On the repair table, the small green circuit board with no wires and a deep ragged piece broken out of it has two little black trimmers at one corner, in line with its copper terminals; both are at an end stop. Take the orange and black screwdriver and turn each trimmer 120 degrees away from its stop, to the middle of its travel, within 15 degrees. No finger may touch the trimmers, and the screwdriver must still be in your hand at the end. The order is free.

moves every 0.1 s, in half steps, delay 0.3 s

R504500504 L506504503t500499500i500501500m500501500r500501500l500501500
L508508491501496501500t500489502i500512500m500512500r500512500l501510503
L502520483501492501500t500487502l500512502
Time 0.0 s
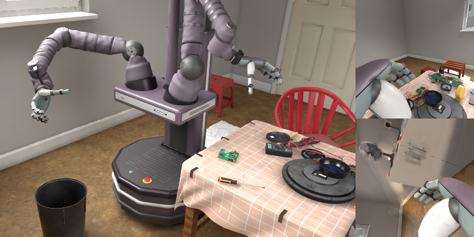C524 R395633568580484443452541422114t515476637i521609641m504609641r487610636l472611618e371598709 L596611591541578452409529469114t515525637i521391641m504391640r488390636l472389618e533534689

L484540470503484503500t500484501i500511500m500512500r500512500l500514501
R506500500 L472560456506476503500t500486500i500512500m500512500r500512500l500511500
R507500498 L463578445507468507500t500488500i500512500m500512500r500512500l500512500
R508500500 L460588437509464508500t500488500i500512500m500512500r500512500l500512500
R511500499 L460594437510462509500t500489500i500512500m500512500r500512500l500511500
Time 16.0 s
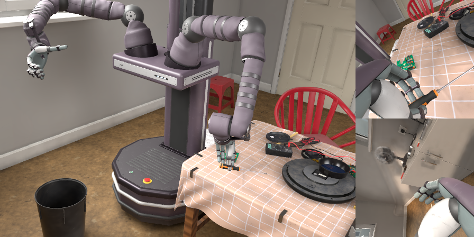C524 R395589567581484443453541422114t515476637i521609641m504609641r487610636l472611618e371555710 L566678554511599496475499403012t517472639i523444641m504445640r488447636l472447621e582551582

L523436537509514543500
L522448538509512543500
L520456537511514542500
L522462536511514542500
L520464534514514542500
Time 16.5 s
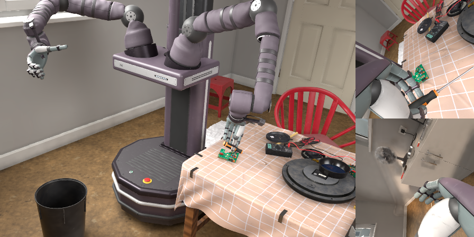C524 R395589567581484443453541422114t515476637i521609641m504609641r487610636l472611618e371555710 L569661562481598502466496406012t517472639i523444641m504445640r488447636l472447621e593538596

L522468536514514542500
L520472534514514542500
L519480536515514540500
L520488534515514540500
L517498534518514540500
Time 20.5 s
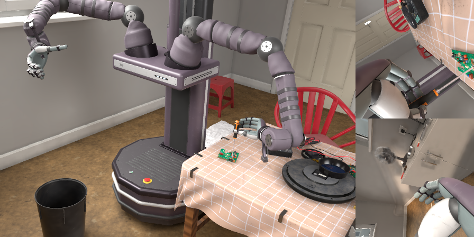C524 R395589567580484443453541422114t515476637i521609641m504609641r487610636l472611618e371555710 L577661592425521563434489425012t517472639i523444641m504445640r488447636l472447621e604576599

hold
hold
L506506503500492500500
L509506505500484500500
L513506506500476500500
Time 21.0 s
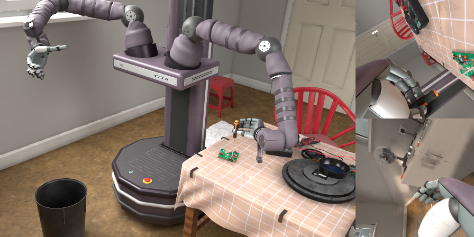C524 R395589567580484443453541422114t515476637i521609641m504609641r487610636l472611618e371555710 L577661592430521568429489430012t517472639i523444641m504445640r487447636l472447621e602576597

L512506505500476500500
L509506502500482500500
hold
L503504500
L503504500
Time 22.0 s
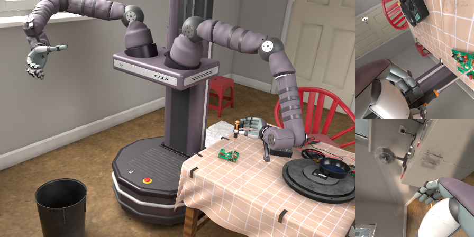C524 R395589567580484443453541422114t515476637i521609641m504609641r487610636l472611618e371555710 L578662593420521557440489420012t517472639i523444641m504445640r488447636l472447621e606576602

L504514496
L503516494
L504518493500506500500
L502520491500514500500
L500518492499524499500e459500447
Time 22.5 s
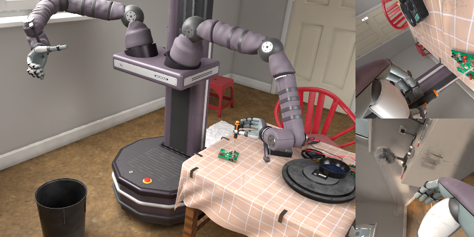C524 R395589567580484443453541422114t515476637i521609641m504609641r487610636l472611618e371555710 L578662592420521557441489420012t516472639i523444641m504445640r487447636l472447621e605578601

R504498498 L497518492499534499500e447490436
L495516490497540500500e438482428
L494516492497544500500e435484428
L494514492497544500500e433482431
L493514493497544500500e427484429
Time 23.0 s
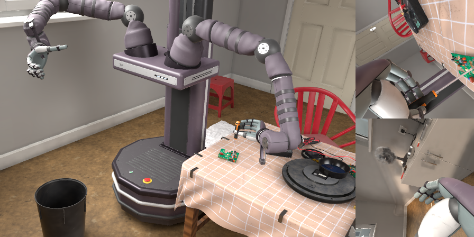C524 R395589567580484443453541422114t515476637i521609641m504609641r487610636l472611618e371555710 L578663592431520570428490432012t514472639i523444641m504445640r487447636l472447621e600577594

L493514493497544500500e429486436
Re501520460 L493514496497542500500e426486439
L494514497497536500500e432490444
L497514497497528500500e436492451
hold
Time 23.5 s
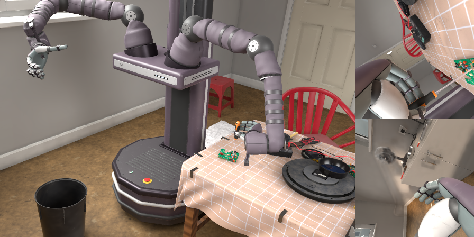C524 R395589567580484443453541422114t515476637i521609641m504609641r487610636l472611618e371555710 L577663591456520587410490457012t514472639i523444641m504445640r487447636l472447621e590572584

hold
hold
hold
L497514500497510500500
L497514500497518500500
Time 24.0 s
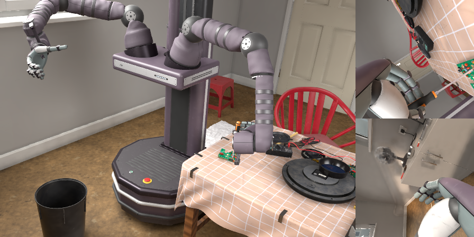C524 R395589567581484443453541422114t515476637i521609641m504609641r487610636l472611618e371555710 L578663591466520592406490468012t514472639i523444641m504445640r487447636l472447621e585569581

L493514499499530501500
L492514500499538501500
L490514499499544501500
L490514499497546500500
L490514499496546502500
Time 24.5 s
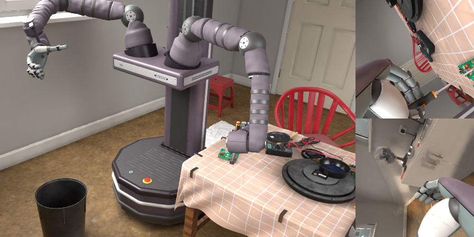C524 R395589567580484443453541422114t515476637i521609641m504609641r487610636l472611618e371555710 L577663591479520596402490481012t513472639i523445641m504445640r487447636l472447621e581568578

L490514502497546503500
L490514502497546503500
L492514503499546501500
L490514502499546501500
L492514503499548501500
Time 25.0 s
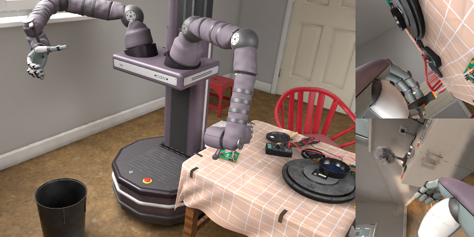C524 R395589567581484443453541422114t515476637i521609641m504609641r487610636l472611618e371555710 L577663591511520597401490513012t513472639i523445641m504445640r487447636l472447621e573564574

L490514505499548501500
L490514505499548501500
L492514506497546503500
L492514506497546503500
L493514507497546503500e431518478
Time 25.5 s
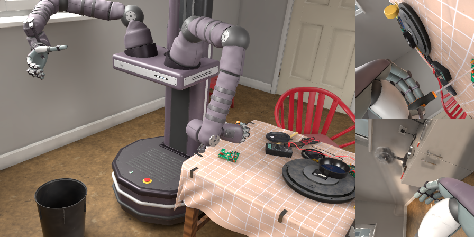C524 R395589567580484443453541422114t515476637i521609641m504609641r487610636l472611618e371555710 L576663592543520588411490545012t513472639i523445641m504445640r487447636l472447621e564562570

L493514507500548503500e432524480
L493514507500548503500
L493514507500548503500
L495514509499546501500
L496514510500546503500
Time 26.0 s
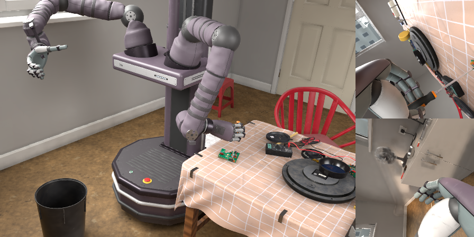C524 R395589567580484443453541422114t515476637i521609641m504609641r487610636l472611618e371555710 L575663592569520570431490571012t513472639i523445641m504445640r487447636l472447621e555562568

L496514510500546503500
L496514510500548503500e413526486
L498514509500548503500e400526488
L499514510500546503500e402532493
L500514508500540503500e408528492
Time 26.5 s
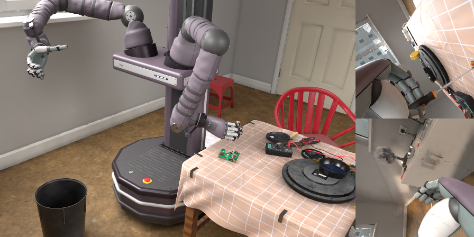C524 R395589567580484443453541422114t515476637i521609641m504609641r487610636l472611618e371555710 L575663592588520544458490590012t513472639i523444641m504445640r487447636l472447621e545565565

L502514507500530503500e419524500
L502514504501520501500
hold
hold
hold
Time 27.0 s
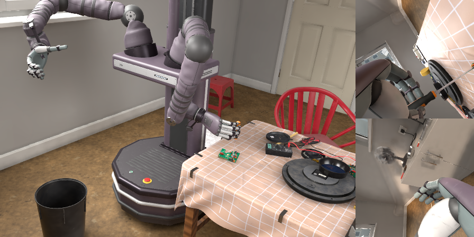C524 R395589567580484443453541422114t515476637i521609641m504609641r487610636l472611618e371555710 L575663593596520520482490598012t513472639i523445641m504445640r487447636l472447621e532570564

L504512498500494503500
L504510496500486503500
L505506494500480503500
L505500494500478503500
L505492497
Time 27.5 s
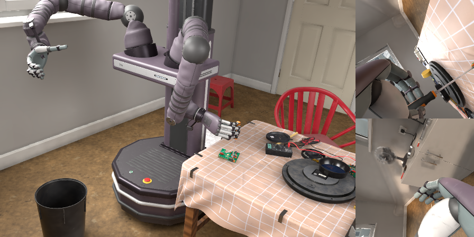C524 R395589567580484443453541422114t515476637i521609641m504609641r487610636l472611618e371555710 L575663593596520521480490598012t514472639i523445640m504445640r487447636l472447621e532570564

L504486498500490500500
L504484498500488500500
L504488496500480500500
L507492493499468501500
L508498491500462500500e520472505
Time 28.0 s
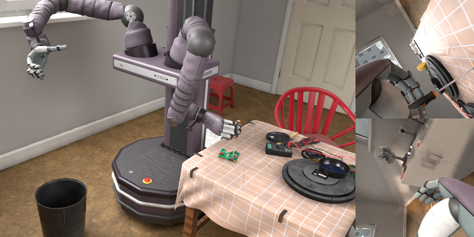C524 R395589567581484443453541422114t515476637i521609641m504609641r487610636l472611618e371555710 L575661593592521532469489595012t515472639i523445641m504445640r488447636l472447621e535564565

L509502490500456500500e526478504
L509504490500456500500e523488504
L508504491500454500500e519492503
L508504491500456500500e521498503
L510502492500454500500e514502502
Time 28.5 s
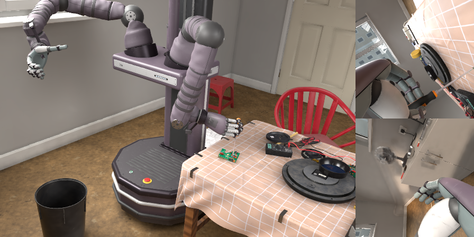C524 R395589567581484443453541422114t515476637i521609641m504609641r487610636l472611618e371554710 L575659592580521556445489583012t515472639i523445641m504445640r488447636l472447621e544557566

L512504492499456501500e514506502
L512504492499454501500e514508502
L512504495499456501500e517516502
L512504495500454500500
L512502495500456500500
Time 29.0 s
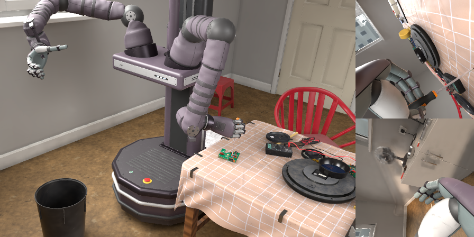C524 R395589567580484443453541422114t515476637i521609641m504609641r487610636l472611618e371555710 L575659592557521579421489560012t515472639i523445641m504445640r488447636l472447621e554555568

L512504495500456500500
L513502498500456500500
L514504499500454500500
L514504499500454500500
L514504499500454500500
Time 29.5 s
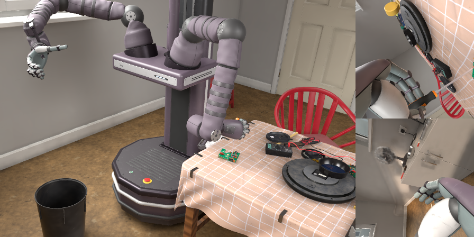C524 R395589567581484443453541422114t515476637i521609641m504609641r487610636l472611618e371555710 L575659592528521594405489530012t515472639i523445641m504446640r488447636l472447621e563556571

L513504501500456500500
L514504502500456500500
L513504504500454500500
L513502504500454500500
L513504504499454501500
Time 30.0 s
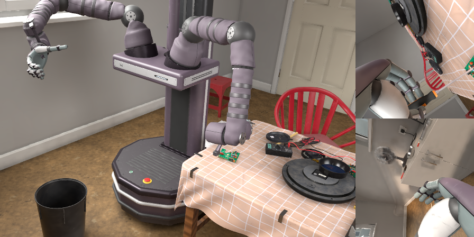C524 R395589567581484443453541422114t515476637i521609641m504609641r487610636l472611618e371555710 L575659592495521598401489497012t515472639i523445641m504446640r488447636l472447621e572559574

L512504505499456501500
L512504505500454500500
L510504507500454500500
L512504505500454500500
L510504507500454500500
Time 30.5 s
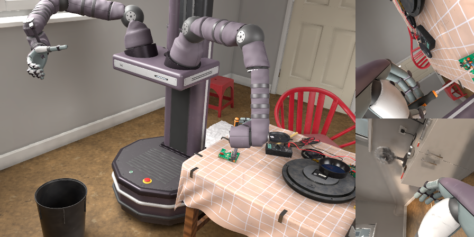C524 R395589567581484443453541422114t515476637i521609641m504609641r487610636l472611618e371555710 L576659592463522590407489465012t515472639i523445641m504446640r488447636l472447621e581562579

L510504507500456500500
L509506508500454500500
L509508508499456501500
L507510507499462501500
L506510505500472500500
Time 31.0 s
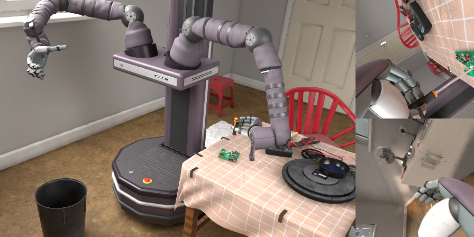C524 R395589567580484443453541422114t515476637i521609641m504609641r487610636l472611618e371555710 L576659593435522573424490436012t515472639i523445641m504446640r488447636l472447621e590565585

L504508504501482501500
hold
hold
hold
L501506499
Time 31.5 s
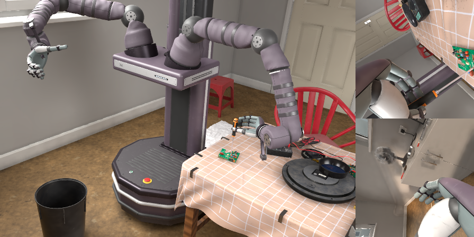C524 R395589567580484443453541422114t515476637i521609641m504609641r487610636l472611618e371555710 L576660593422521559439489422012t515472639i523445641m504446640r488447636l472447621e596567590

L500510500500498500500
L500514500
L500516500500496500500
L500514500
hold
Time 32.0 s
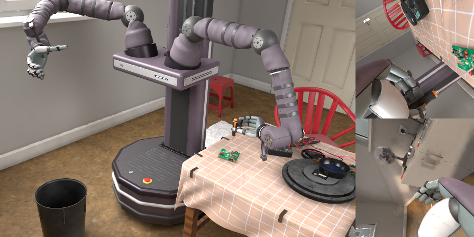C524 R395589567580484443453541422114t515476637i521609641m504609641r487610636l472611618e371555710 L575661593421521558439489421012t515472639i523445641m504446640r488447636l472447621e596568590

L503508500
hold
hold
hold
L501506499499508499500
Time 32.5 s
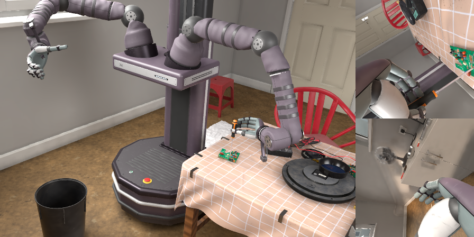C524 R395589567580484443453541422114t515476637i521609641m504609641r487610636l472611618e371555710 L575662593421521557440490421012t515472639i523445640m504446640r488447636l472447621e596569590

L500506497499516499500
L497506497500524500500
L497506497500524500500
L500506500500518500500
hold
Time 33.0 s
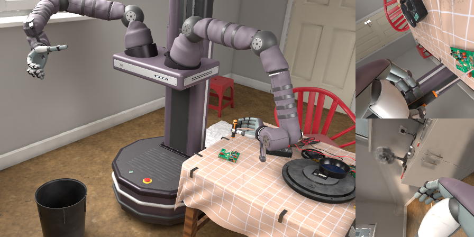C524 R395589567580484443453541422114t515476637i521609641m504609641r487610636l472611618e371555710 L575662593425522562435490425012t515472639i523445640m504446640r488447636l472447621e594568588

hold
hold
hold
L504506501500492500500
L507506501500484500500
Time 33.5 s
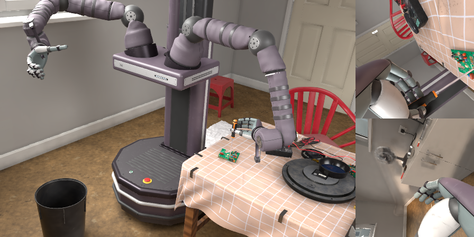C524 R395589567581484443453541422114t515476637i521609641m504609641r487610636l472611618e371555710 L575662594430522568429490430012t514472639i523445640m504445640r487447636l472447621e592568587

L510506504500476500500
L510506504500474500500
hold
L504504501500490500500
hold
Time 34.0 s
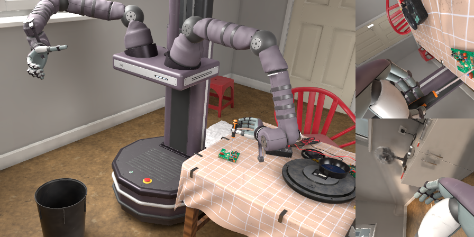C524 R395589567581484443453541422114t515476637i521609641m504609641r487610636l472611618e371555710 L576662594423522560437490423012t515472639i523445640m504446640r488447636l472447621e595568589

hold
hold
hold
hold
L504504501
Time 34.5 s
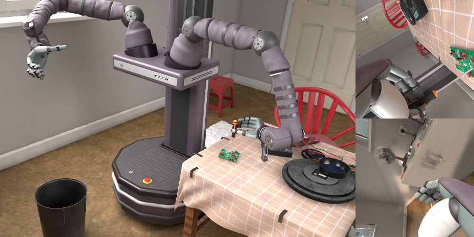C524 R395589567580484443453541422114t515476637i521609641m504609641r487610636l472611618e371555710 L576662594420522557440490420012t515472639i523445641m504446640r488447636l472447621e596569590

hold
hold
hold
hold
L501506499
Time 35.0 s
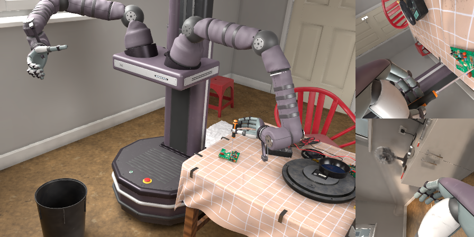C524 R395589567580484443453541422114t515476637i521609641m504609641r487610636l472611618e371555710 L576662594420522557440490420012t515472639i523445640m504446640r488447636l472447621e597569591

L503510497
L503514497
L504516496500502500500
L503518494500510500500
L502518491500520500500
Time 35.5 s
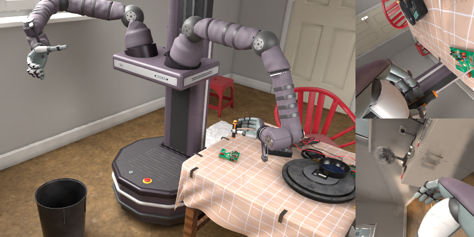C524 R395589567580484443453541422114t515476637i521609641m504609641r487610636l472611618e371555710 L576663594420522557441490420012t515472639i523445640m504446640r488447636l472447621e596569590

L499518489500532500500
L497516489497540500500
L492516490497544500500
L491514492497546500500
L491514492497548500500
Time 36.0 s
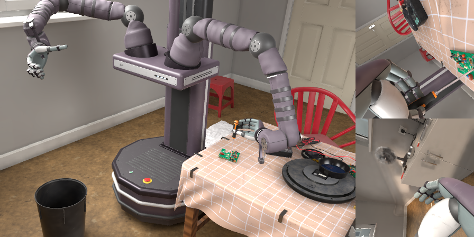C524 R395589567580484443453541422114t515476637i521609641m504609641r487610636l472611618e371555710 L576663593430521568429491430012t512473639i523445640m504445640r487447636l472447621e592571586

L491514492497546500500
L493514493497540500500
L494514495497530500500
L497514497497520500500
hold
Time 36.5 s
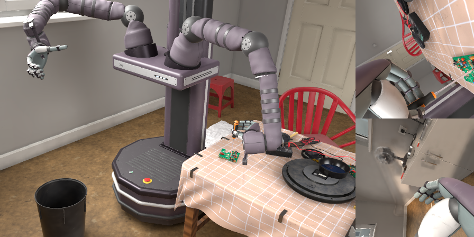C524 R395589567580484443453541422114t515476637i521609641m504609641r487610636l472611618e371555710 L576663593455521587411490456012t512473639i523445640m504445640r487447636l472447621e583568580

hold
hold
L499514501499508501500
L497516500499516501500
L493516499499528501500
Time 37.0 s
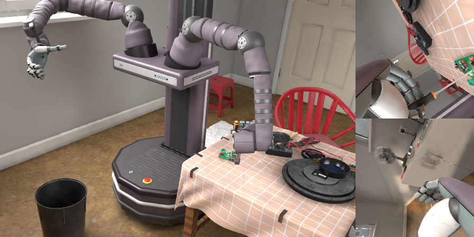C524 R395589567580484443453541422114t515476637i521609641m504609641r487610636l472611618e371555710 L576663593463521590407491464012t512473639i523445640m504445640r487447636l472447621e581567578

L492516500497538500500
L489516501497546500500
L490516499499548501500
L489514498499548501500
L490514499497548503500
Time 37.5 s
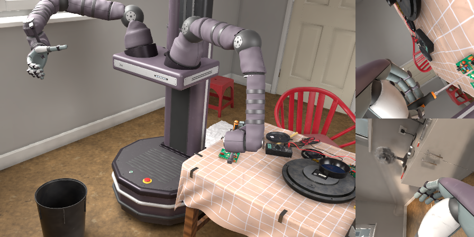C524 R395589567580484443453541422114t515476637i521609641m504609641r487610636l472611618e371555710 L575663593481521596402491482012t511473639i523445640m504445640r487447636l472447621e576565575

L489514501497548503500
L490514502497548503500
L487514502499548501500
L489514503499548501500
L489514503499548501500
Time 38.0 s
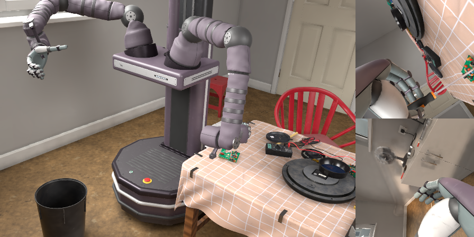C524 R395589567581484443453541422114t515476637i521609641m504609641r487610636l472611618e371555710 L575663593514521597402491516012t511473639i523445640m504445640r487447636l472447621e566562571

L490514505499548501500
L490514505499548501500
L492514506500548503500
L492514506499548504500
L493514507499548504500
